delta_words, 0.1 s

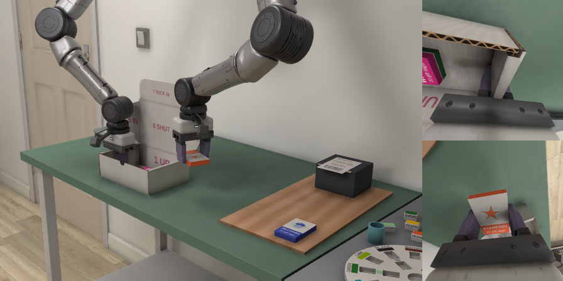R -45 418 1289, 0 100 0, -89 0 -45, 54. L -279 516 1506, 0 100 0, -73 0 68, 9. Base. Camera 1339, 0 28 96, 100 -1 0

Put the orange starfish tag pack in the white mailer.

R left 40 away 37 ccw 12 close 4 L right 2 down 4 tipaway 0 close 2 B500500500
